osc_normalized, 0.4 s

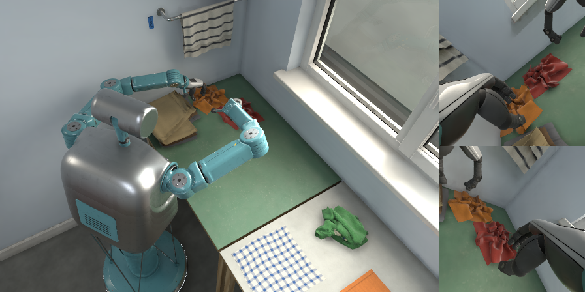R 656 -195 947, 15 3 -99, 98 14 16, 40, tips 15 20 124, 21 74 125, 4 74 125. L 688 26 947, 14 -6 -99, -91 39 -15, 39, tips 15 -20 125, 21 -74 125, 4 -74 125. Base. Camera -486 -636 2218, 57 26 -78, 45 -89 3

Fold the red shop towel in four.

[0.000, 0.000, 0.000, 0.000, 0.000, 0.000, 0.17, 0.000, 0.000, 0.000, 0.000, 0.000, 0.000, 0.000, 0.000, 0.000, 0.000, 0.000, 0.000, 0.000, 0.000, 0.000, 0.18, 0.000, 0.000, 0.000, 0.000, 0.000, 0.000, 0.000, 0.000, 0.000, 0.308, 0.138, -0.309]
